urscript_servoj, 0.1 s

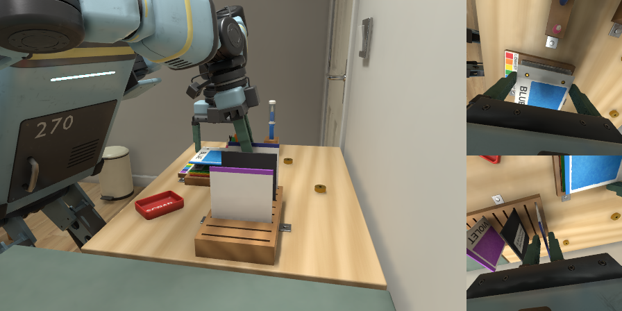R joints 139 5 -103 89 -85 73 -110, 527 55 121, 24 7 -97, -21 98 2, 17. L joints 147 44 -120 129 98 -70 1, 396 185 61, 0 -1 -100, 98 21 0, 103. Torso joints 358. Base. Camera 755 -526 320, -39 86 -33, 91 40 -2
servoj([2.4249, 0.0946, -1.7977, 1.5467, -1.4797, 1.2791, -1.9117]) # right
rq_move(215) # right
servoj([2.5700, 0.7687, -2.0986, 2.2550, 1.7144, -1.2142, 0.0127]) # left
rq_move(15) # left
set_torso([0.358])
set_base([0.000, 0.000, 0.0000])

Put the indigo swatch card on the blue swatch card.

servoj([2.5567, 0.7667, -2.1045, 2.2548, 1.6961, -1.2062, 0.0187]) # left
rq_move(38) # left
